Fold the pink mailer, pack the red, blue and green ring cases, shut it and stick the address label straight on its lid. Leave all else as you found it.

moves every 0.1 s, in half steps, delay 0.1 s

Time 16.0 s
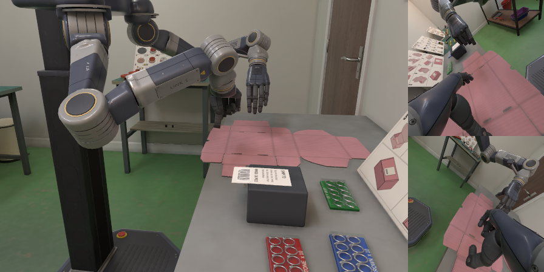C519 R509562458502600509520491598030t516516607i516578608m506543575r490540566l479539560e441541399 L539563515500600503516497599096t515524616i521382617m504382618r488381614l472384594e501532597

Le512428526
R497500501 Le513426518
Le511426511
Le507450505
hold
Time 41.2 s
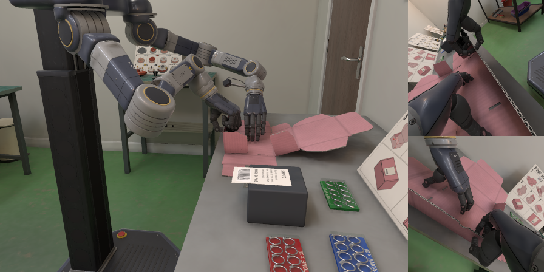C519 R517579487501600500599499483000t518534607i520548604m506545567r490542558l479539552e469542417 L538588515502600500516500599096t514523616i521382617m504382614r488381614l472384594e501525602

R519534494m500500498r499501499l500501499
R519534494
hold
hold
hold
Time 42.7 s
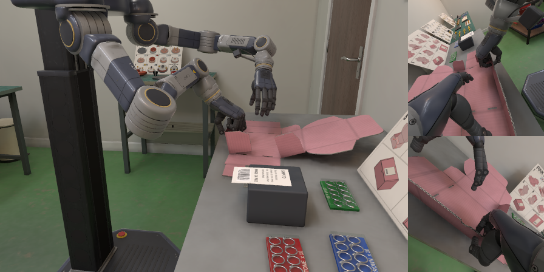C519 R520582487501600500599499483000t519535605i520549603m507546563r489543556l478542551e468543417 L543566520480598501495498600096t514523617i521382616m504381617r488380613l472384593e504512603

R497518497 L522496508502472524500t501502498
L521496508502472524500t502502498i500499499m500499499r500499499
L521496508502474524500e506494489
L521496508502474524500t500503499i500499499m500499499r500499499l499498498
L522496508503474525500
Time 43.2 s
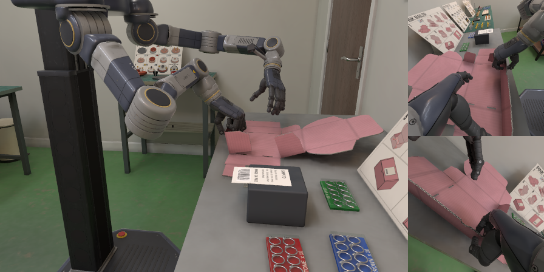C519 R520582487501600500599499483000t519535605i520550603m507546563r489543556l478542551e468543417 L549564523457590495470491595096t515526615i521379614m504379616r487378612l472383593e506512600

L522496510502472524500t500503498i500499499m500499499r500499499l499497497
L520496510502472522500t500501499
L520496510502474522500t500501499i500498499m500498499r500498499
L521496508502474524500m500499499
L520496510503472525500t500501499m500499499l500498498
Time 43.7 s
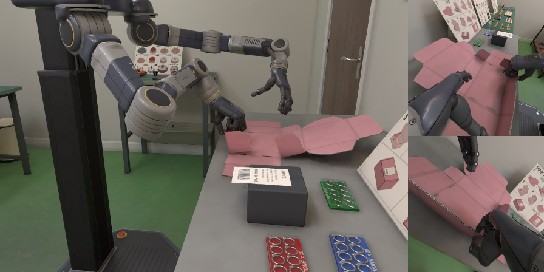C519 R520582487501600500599499483000t519535605i520550603m507545563r489543556l478542551e468543417 L554562525441579483450480584096t515529613i521378613m504377615r487377611l471381591e508512597

L520496510502474524500e507494488
L520496510502474524500t500501499i500499499m500499499r500499499
L520498510502472524500
L518496509502472524500t500501499i500499499m500498499r500499499l500499499
L518496509502474524500
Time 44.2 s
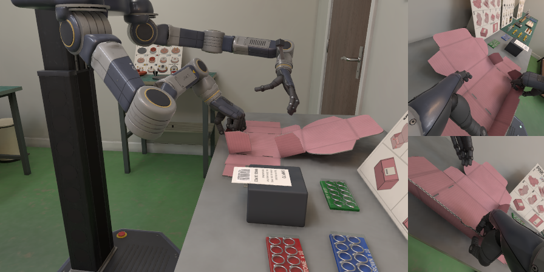C519 R520582487501600500599499483000t519535605i520550603m507545563r489543556l478542551e468543417 L559561527430563467436465569096t515531612i521376612m504376613r487375610l471380589e509512594

L518498509502474524500t500501499i500499499r500499499l500499498
L518498509503474525500i500499499m500499499
L518496509503474525500t500501499i500498499r500498499
L516496508502472524500l499498497
L515496510502472524500t500501499i500499499m500499499r500499499l499497496
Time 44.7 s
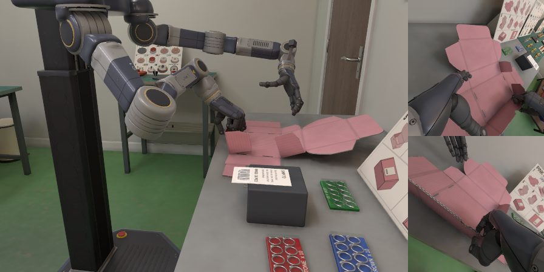C519 R520582487501600500599499483000t519535605i520550603m507545563r489543556l478542551e468543417 L564559529427547450431448550096t515532610i521375611m504374612r487374608l471381590e510513591

L517496511502474524500
L518496509502474524500t501501499i500499499m500499499r500499499
L516496508502472524500l499497496
L515496510502472524500t500502499i500499499m500499499r500498499
L515496510502474524500t500501499i500499499e501492498
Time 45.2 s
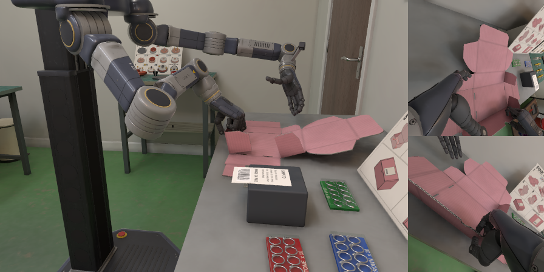C519 R520582487501600500599499483000t519535605i520550603m507545563r489543556l478542551e468543417 L570557532434532432435431531096t515533609i521373610m504373611r487372607l471380589e510514591

L515496510502474524500t500501499i500499499m500498499r500499499l499497496
L516494508502474524500t500501499i500499499
L514496509502472524500t500501499i500499499m500499499r500499499l499497496
L514496508503472525500l499497496
L514496509503474525500t500501499i500499499m500499499r501499498
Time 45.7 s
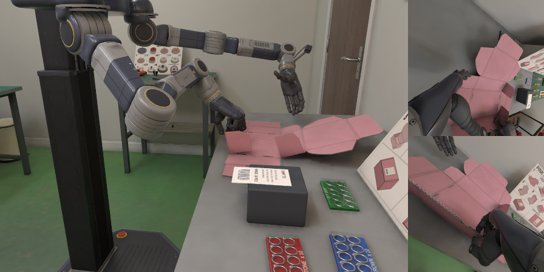C519 R520582487501600500599499483000t519535605i520550603m507545563r489543556l478542551e468543417 L575555534448519417447417515096t515535607i521372608m504371610r487370606l471379588e510513592

L514494508502474524500l499497496
L512494507500476522500r500499499l499497496
L507496505501484513500l499497496
Ll499497496
L501500498
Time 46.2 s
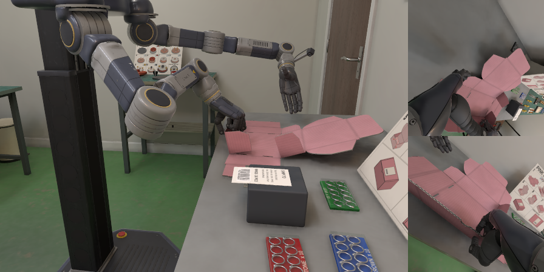C519 R520582487501600500599499483000t519535605i520550603m507545563r489543556l478542551e468543417 L579554536465511407463407503096t515536607i521371607m504370609r487369604l470378587e509512594

hold
hold
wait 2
L499500497
L500500496
hold
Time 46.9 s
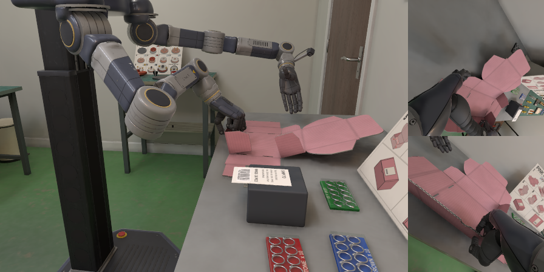C519 R520582487501600500599499483000t519535605i520550603m507545563r489543556l478542551e468543417 L579554536465512407463407502096t515536607i521371607m504370609r487369604l470377586e509512594

hold
hold
R499522497 L523534479500494496500
R501526496 L543564454502488490500
R503530497e498502499 L534562432502492490500
R504532495 L516542418501502492500
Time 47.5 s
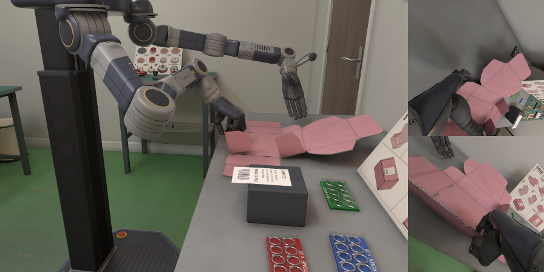C519 R520582487502600500599498483000t519535605i520549602m507545563r489543556l478542551e468543417 L584561531469513406459409501096t515536606i521371607m504370609r487369604l470377586e511516587

R506532496 L494522404500514494500
R508530495 L478508404502520494500
R506526496 L469500439501518492500
R503516497 L461494479500514487500l499498497
R499508502t500519488i501491499 L456494503500512483500
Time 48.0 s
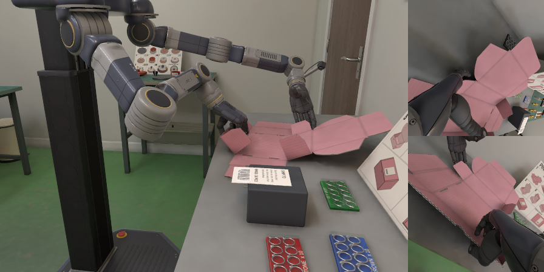C519 R522585486501600500599499483000t520533608i520549601m507545563r489543556l478542551e468543417 L581567509459516410453412505096t515536606i521371607m504370609r487369604l470377585e513519574

R497508503 L450496509500514478500
R497508501 L442500512499514474500l499497496e470504580
R497508501 L437506515501512468500
L434512516500512466500i499501501l499498498
L452510510498508476500
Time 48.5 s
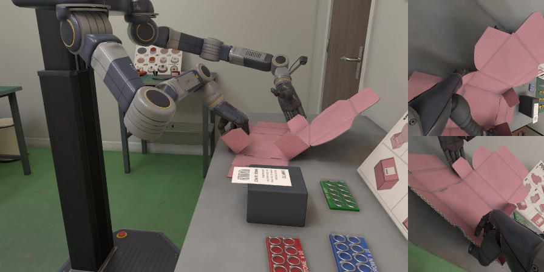C519 R523585486501600500598499482000t519533608i521548601m506545563r489543556l478542551e467543417 L568567512454528416435425511096t515536606i522369606m504370609r487369604l469375583e505520598

Rt501520487i501493501 L477502500i498502502
L491500495i498504503m500501500
Li498505504
Li499506504
L503498508i499506504m501501500
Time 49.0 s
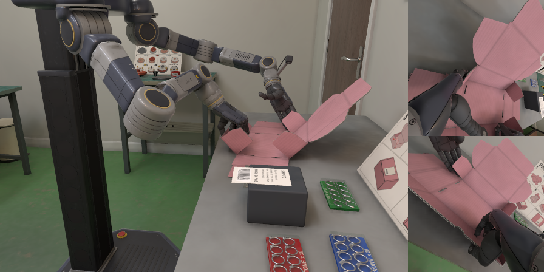C519 R523585486501600501598499483000t519533608i521548601m506545562r489543556l478542551e467543417 L562569514455532417427433514096t515536606i521367605m504369608r487369604l469374583e501522605

L515496523i499507504
L526494533i499506504
Rt501518488i501494501 L530494535499498504500
Rt500509495i500497500 L534494530498492510500m499500500e515488484
R496506500t500499500i500499500 L536494524499486519500i501500500
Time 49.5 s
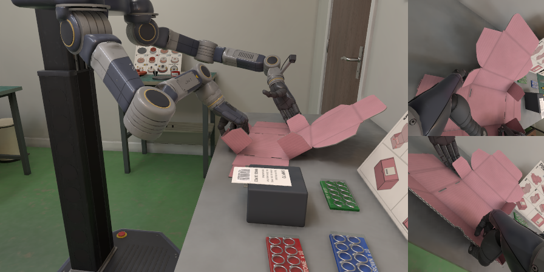C519 R523585486501600501598499483000t519533608i521548601m506545562r489543556l478542551e467543417 L567568520455531417428432514096t515536606i520373609m505370608r487369604l469375583e501522603

Rt500498500i500501500 L535492520498482523500i501498498
R496504500t500499499 L534492517498480523500i501497498
R495502502t500499499i500502501 L532492516497480525500i501497498
R495500502t500498499i499503501 L531492514497480525500
R496498500t499493499i498513504m500499504r500499504l501498503 L531492514498480523500
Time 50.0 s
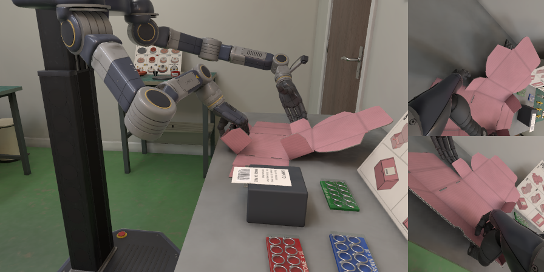C519 R522586486500600500599500483002t519530608i521549600m506545563r489543556l478542551e468543417 L577566526464521409442418505096t515536606i521371607m504370608r487369604l469375583e506520597

R496496500t498497499i497513506m500498507l500499503 L531494514500482523500
R489486502t498496499i497514505m500497506r501497504l501498506 L522496510500486517500
R476474506t499501499i499507503m500500506r500499505l500500503
R470466510t499498499i499506501m500500505r500499505l501500502
R472462513499500502500m500501504r500501503l500500502
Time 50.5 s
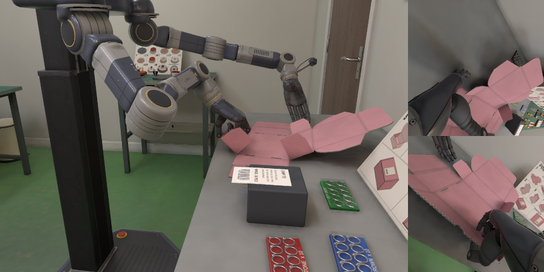C519 R520583487500600500599500483014t517525607i517566607m506543570r490540561l478540556e468543417 L585564528473514405457410498096t515536606i521370607m504370608r487369604l469375583e509518590

R489460519501504509500t499497500i499504500r500500502e532486523
R514456531504510518500r500500502l500500502e552478539
R530454539505512526500t500497500i500503500e559474554
R536454541507512528500t500498500l501500501e557470558
R536456541508512529500t500497500i500503500e553466558
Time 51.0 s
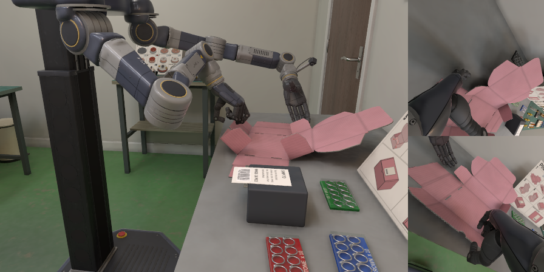C519 R520571494488599503597513477020t516522606i517571607m506544574r490540566l478540558e478539426 L585564528474515405457410498096t515536606i521370607m504370608r487369604l469375583e509518590

R534456541509512527500l501499501e546464558 L496496499
R524468528506508519500
R508486512
hold
hold
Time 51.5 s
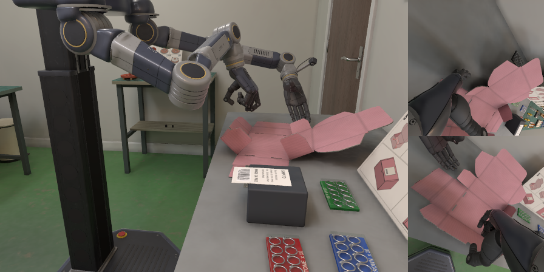C519 R527562503468594510590533471025t517519606i517574607m506544574r490540566l479539560e488531438 L585564529474515405457410498096t515536606i521370607m504370608r487369604l469375583e509518590

hold
hold
R496500499 L496498500
R494498498 L494496500
R494496498
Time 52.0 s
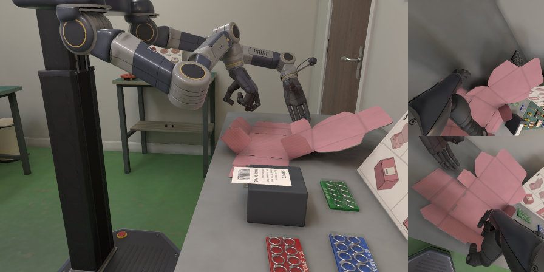C519 R526562503469595510590533471025t517519606i517574607m506544574r490540566l479539560e488531438 L585564529473515405457410498096t515536606i521370607m504370608r487369604l469375583e509518591

hold
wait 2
Rt500500501i499501502m500500501
Rt501496508i499506510m499500510r500500503l500500501
Rt501487515i501518516m498507529r500500521l501497511
Rt499476515i502526513m498535545r498523548l499507535
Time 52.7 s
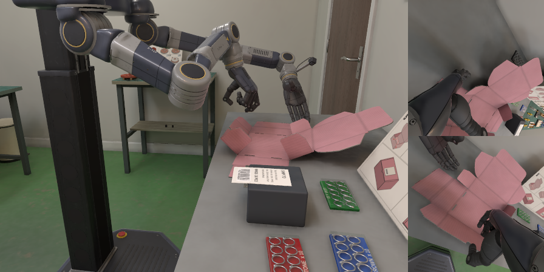C519 R526562503469595510590533471030t517517612i516579615m506543581r490540569l479539561e488531437 L584564529473515405456410498096t515536606i521370607m504370608r487369604l469375583e509518591

Rt500475509i505521506m498554538r496553550l495538546
Rt499483502m500547519r497563529l491565528
Rt499492499i503503499m501530503r500538507l494554506
Rt498497499m500514500r501519498l499527494
Rl500509496
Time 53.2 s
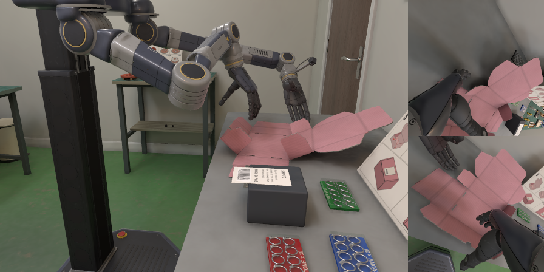C519 R526562503469595510590533471096t516489623i521604625m504602625r487600623l472599605e488531437 L585564529473515405456410498096t515536606i521370607m504370608r487369604l469375583e509518591

Rr500505499
Rl500502499
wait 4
R498512499t500502501i500502500m500497500r500497500l500498501
R500524500t500505502i500499500m500496500r500496500l500497502
R500528500m500496499r500496500
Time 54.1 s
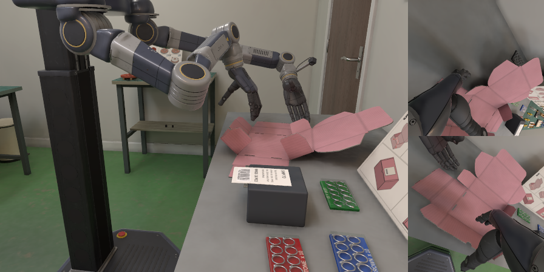C519 R526563503469595510590533471096t515488623i521602625m504606626r487606622l472604603e488532437 L584564529473515405456410498096t515536606i521370607m504370608r487369604l469375583e509518591

R500528500i500498501m500498500r500495500l500496502
R501528503t500512503i500492501m500496500
R502528501t500505500i500496500m500495500r500495500
R500530500t500502499r500496500
R500530500t500498499i500499499m500495500r500495500l500497502
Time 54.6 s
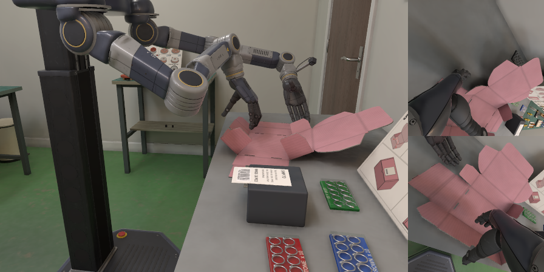C519 R527571503469594510590533471083t515498626i521595626m504599625r488598622l472598605e486536438 L584564529474515405456410498096t515536606i521370607m504370608r487369604l469375583e509518591

R499530502m500495500r500496500l500496502e494508498
R498530499t500503499i500496500m500495500r500495500l501494503
R498532499t500502499i500496500m500495500l500498501
R496532499t500506499i500496500m500495500r500495500l500496502
R498522499t500504500i500496500m500496500l500497501
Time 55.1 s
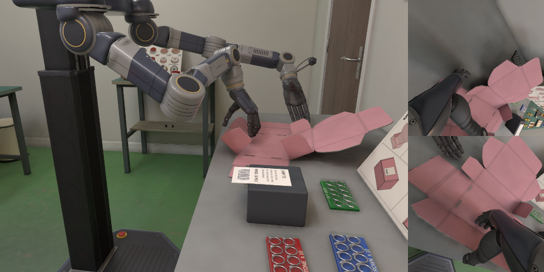C519 R527580504469594510590533471076t515500625i521592626m504591625r488591622l472593608e484539437 L584564529473515405456410498096t515536606i521370607m504370608r487369604l469375583e509518591

R501512498t500505500i500496500m500495500r500495500l500496501
R498514499t500506500i500496500m500496500l500496500
R498514499i500495500m500495500r500495500l500495500
R498514499t500506500i500497500m500499500r500495500l500495500
R498514499t501517500i500492500m500497500
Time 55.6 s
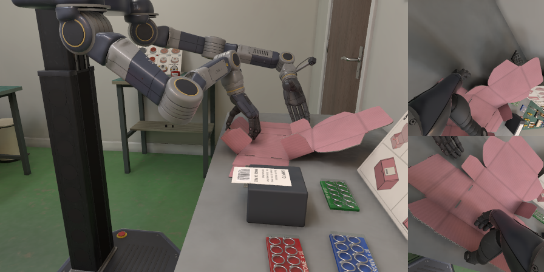C519 R529583503471595510590531471064t515505624i520584625m504584625r488584622l472586609e483541437 L584564529474515405456410498096t515536606i521370607m504370608r487369604l469375583e509518591

R499516497t502529497i500487499m500495499
R499516497t502531496i500486499m500494499
R504512495t502531494i500486498m500491499r500498500l500498500
R501510496t501521494i500484497m500490499r500489500l500489500
R499510497t500511497i500485498m500488499r500486500l500487500
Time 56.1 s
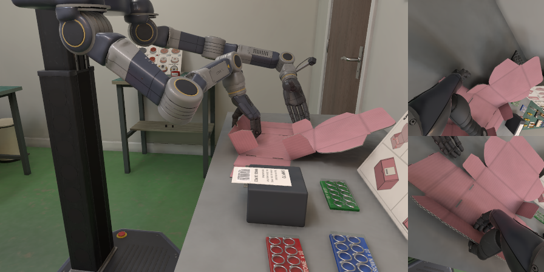C519 R530584503471595510590531471026t517533621i520572624m504575624r488580621l472582609e483541437 L584564529474515405457410498096t515536606i521370607m504370608r487369604l469375583e509518591

R496508499t500503500i500486498m500490499r500487500l500489500
R498506499t499498502i500492499m500493499l500492500
R501506498t499497502i500493499m500496500r500495500l500494500
R501506498t499498502i500496500r500497500l501495500
R501506498t500503500i500496500m500499501
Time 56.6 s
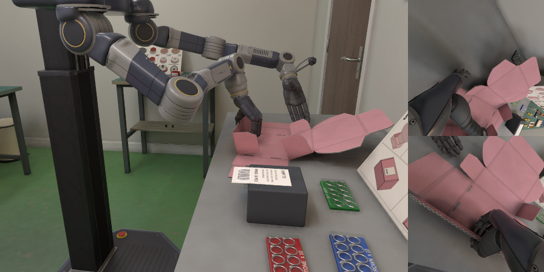C519 R531585502470595510590532471010t516537621i520561623m504563623r488563622l472566609e483541437 L584564529474515405456410498096t515536606i521370607m504370608r487369604l469375583e509518591

R501508498t501508498i500496499
R503508497t502511496i500495498m500498499r500499500
R503508497t502514495i500493497m500497499
R503508497t501510496i500493497
R503506497t501510496
